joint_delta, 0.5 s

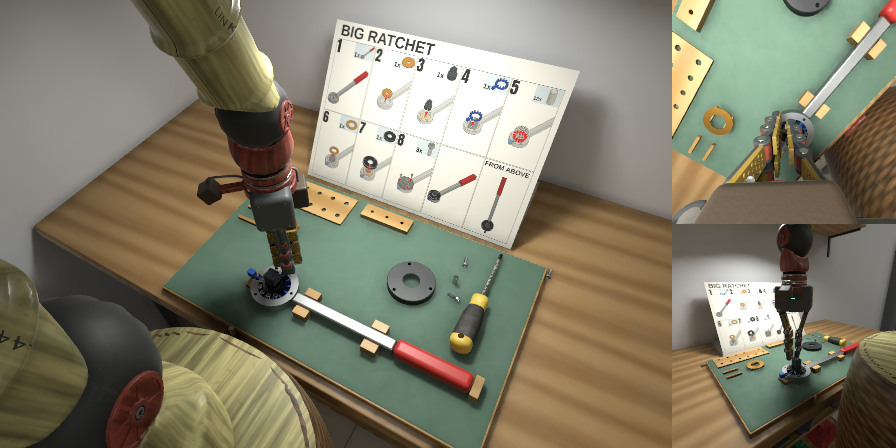R joints -11 -12 50 119 0 24 64, 350 61 75, -1 0 -100, -80 -60 1, 6. Torso joints 265. Camera 18 -244 654, 56 35 -75, 47 -88 -6

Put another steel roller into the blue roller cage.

R498507509498500486502494
